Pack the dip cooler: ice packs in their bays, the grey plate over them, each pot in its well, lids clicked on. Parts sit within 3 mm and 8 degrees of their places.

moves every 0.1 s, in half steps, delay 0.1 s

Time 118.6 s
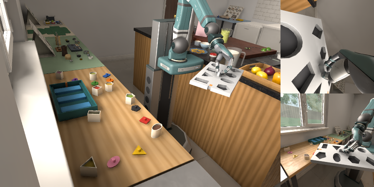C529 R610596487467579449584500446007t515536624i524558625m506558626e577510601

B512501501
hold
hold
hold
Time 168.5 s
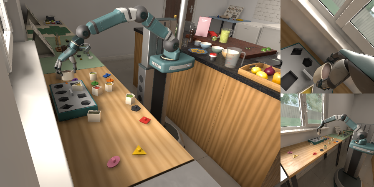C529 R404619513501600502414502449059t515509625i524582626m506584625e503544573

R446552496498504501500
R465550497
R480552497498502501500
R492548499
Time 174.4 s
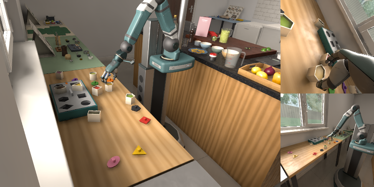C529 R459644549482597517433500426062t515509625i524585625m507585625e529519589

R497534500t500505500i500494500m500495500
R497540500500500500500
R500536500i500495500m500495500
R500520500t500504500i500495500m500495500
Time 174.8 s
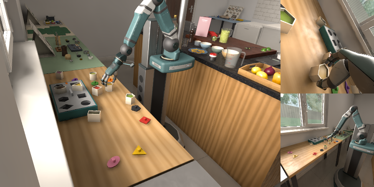C529 R459649549482597517433500426054t515512625i524581625m507582625e525522586

R500506500t500504500i500495500m500495500
R500500500t500504500i500495500m500495500
Rt500499500i500501500m500495500
Rt500504500i500499500m500499500
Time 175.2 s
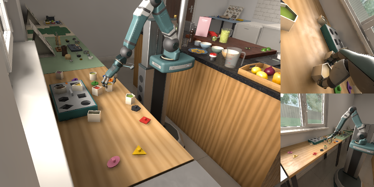C529 R459652549482597517433500426048t515514625i524577625m507576625e523523585

Rt501510499i500496500m500497499
Rt501517497i499492499m500495498
R500496500t501517497m500493498
R500480500t501517497i499491499m500491498
R497456500
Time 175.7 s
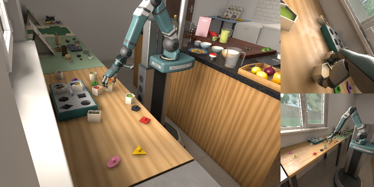C529 R459651549482597517433500426045t515516624i524577625m507576625e523523585

R484430499500502500500
R466412498500504500500
R445412497500506500500
R428418497500506500500
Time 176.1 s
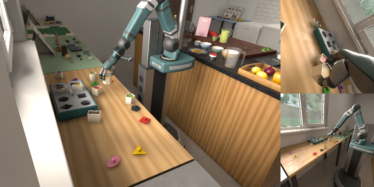C529 R454636548482597517431500427045t515516624i524577626m507576625e531518590

R419426496500508500500
R415428497500508500500
R416430499500506500500
R416428499501506502500
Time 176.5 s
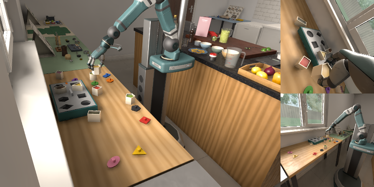C529 R437620548483597518427500431045t515516624i524577626m507576625e530518592

R415430497500506503500
R415430497498506501500
R418430497500506500500
R420434498500506500500
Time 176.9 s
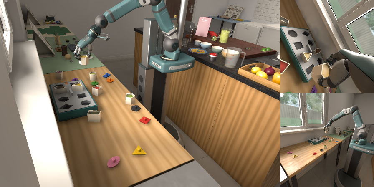C529 R419605547484597519424501435045t515516624i524577626m507576625e524521591

R437448500
R459466499500502503500
R480482500
R493492500
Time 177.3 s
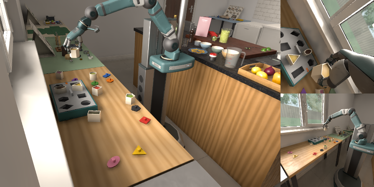C529 R407595547485597519423500437045t515516624i524577626m507576625e516526590

hold
hold
hold
hold
B503500500
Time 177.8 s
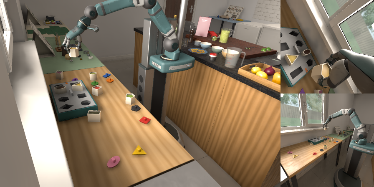C529 R407595547484597519423500437045t515516624i524577626m507576625e516526590

B511500499
B522500497
B534500494
B544500492
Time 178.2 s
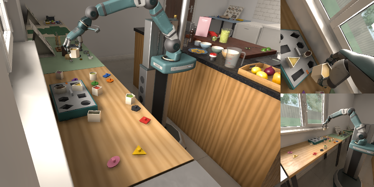C529 R409595542484597519422500437045t515516624i524577626m507576625e518526586

B553499491
B559499490
B564499490
B566499491
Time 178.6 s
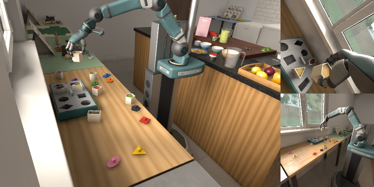C529 R418595526485597520421500439045t515516624i524577626m507576625e528526568

B566499490
B564499491
B559500491
B553500492
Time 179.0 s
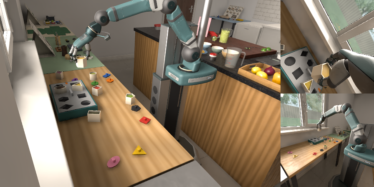C529 R429595505485597520419500442045t515516624i524577626m507576625e539526544

B544500492
B534500494
B522500497
B510500498
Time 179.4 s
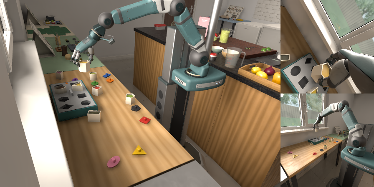C529 R435595492486597521418500443045t515516624i524577626m507576625e547526527

hold
hold
hold
hold
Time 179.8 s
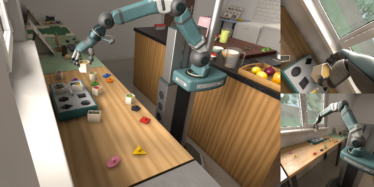C529 R435595492486597520418500443045t515516624i524577626m507576625e548526525

R488512501
R472528503500502500500
R453548501500504500500
R440560500498504501500
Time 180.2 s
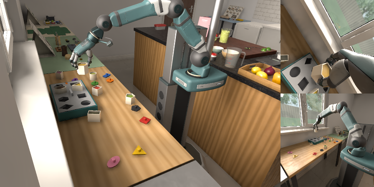C529 R431599492486597520417500444045t515516624i524577626m507576625e545528524

R433568501498504501500
R433570501498504501500
R433572501498504501500
R433572501498504501500
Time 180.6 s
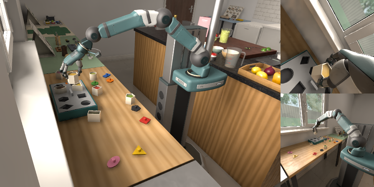C529 R417614492487597520415500447045t515516624i524577626m507576625e532541522

R438570502498504501500
R448566502
R461558502498502501500
R474552502
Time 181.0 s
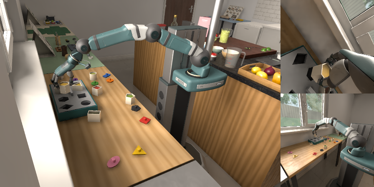C529 R405628493488597520414500449045t515516624i524577626m507576625e520560521

R486546501
R494536499
R500520500
hold
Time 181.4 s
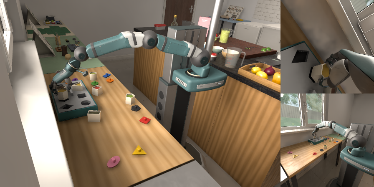C529 R402637493487597520414499449045t515516624i524577626m507576625e516569520

hold
R500498500500500500500
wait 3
R502504499
R502510499
